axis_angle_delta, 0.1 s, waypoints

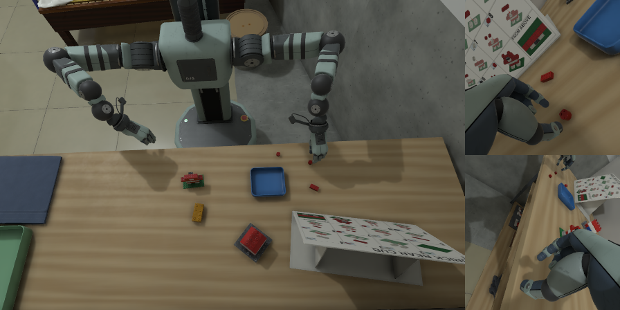R 377 -201 62, 2 4 -100, 36 93 5, 21, tips 12 15 105, 13 62 105, 5 37 62, -8 34 55. L 467 424 46, 5 2 -100, -99 -12 -5, 15, tips 12 -20 104, 13 -59 105, 5 -37 62, -8 -34 56. Base. Camera 911 158 1037, -42 -3 -91, 2 100 -4

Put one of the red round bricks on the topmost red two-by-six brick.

right position: 0.0 0.0 0.0; rotation: -0.49 0.37 -0.79 0.2; gripper: 2.1; thumb: 0.0 0.0 0.0; index: 0.0 0.0 0.0; middle: 0.0 0.0 0.0; ring: 0.0 0.0 0.0
left position: 0.0 0.0 0.0; rotation: 0.04 0.76 -0.65 0.4; gripper: 1.5; thumb: 0.0 0.0 0.0; index: 0.0 0.0 0.0; middle: 0.0 0.0 0.0; ring: 0.0 0.0 0.0
base: 0.1 0.0 0.0
